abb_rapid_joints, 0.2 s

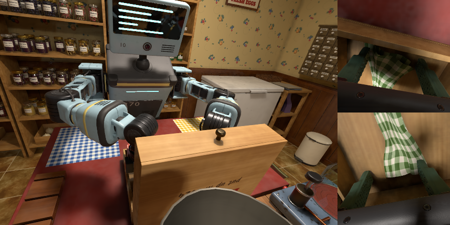R joints 127 15 -89 65 -87 93 -40, 627 -89 21, 0 2 -100, 100 0 0, 73. L joints 126 19 -86 65 -88 95 -43, 634 128 21, -1 -2 -100, 100 2 -1, 75. Torso joints 310. Base. Camera 978 -168 468, -83 34 -45, 32 94 11
T_ROB_R: MoveAbsJ [127.4,15.1,-88.8,65.0,-86.6,92.5,-40.0], vmax, fine, tool0;
T_ROB_R: g_MoveTo 73.1;
T_ROB_L: MoveAbsJ [125.9,19.0,-86.2,64.9,-88.3,94.9,-42.9], vmax, fine, tool0;
T_ROB_L: g_MoveTo 74.9;
Set_torso [310.1];
Set_base [0.0,0.0,0.0];

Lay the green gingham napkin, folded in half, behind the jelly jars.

T_ROB_R: MoveAbsJ [126.9,14.7,-88.8,64.3,-86.1,92.9,-40.4], vmax, fine, tool0;
T_ROB_R: g_MoveTo 73.4;
T_ROB_L: MoveAbsJ [125.6,19.0,-86.3,65.0,-88.6,94.3,-43.0], vmax, fine, tool0;
T_ROB_L: g_MoveTo 74.6;
Set_base [0.0,0.1,0.0];
